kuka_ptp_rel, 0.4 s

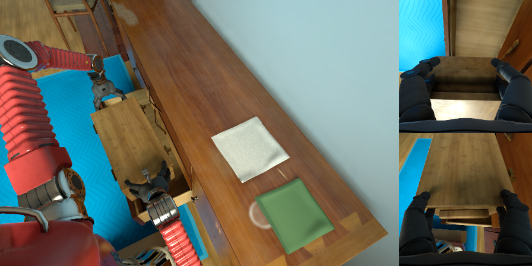R joints 49 -9 -76 108 38 -70 89, 267 319 712, -6 77 -64, 100 9 1, 126, tips 18 -74 146, 18 74 147, -18 74 147, -18 -74 147. L joints 24 114 -69 81 -35 52 -47, 224 735 670, 1 -16 -99, 100 9 -1, 95, tips 18 56 146, 18 -56 147, -18 -64 145, -18 65 145. Torso joints 234. Camera 315 -26 1489, 22 48 -85, 90 -43 0

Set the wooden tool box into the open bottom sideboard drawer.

R: PTP_REL {A1 0.41, A2 0.07, A3 -0.93, A4 0.87, A5 -2.40, A6 0.07, A7 0.59}
R: SET_middle({middle_x 0.0, middle_y 1.0, middle_z 0.0})
L: PTP_REL {A1 2.13, A2 0.40, A3 -1.95, A4 0.62, A5 1.95, A6 -1.52, A7 -2.24}
L: GRIP(95.3)
SET_torso({t1 -36.8})
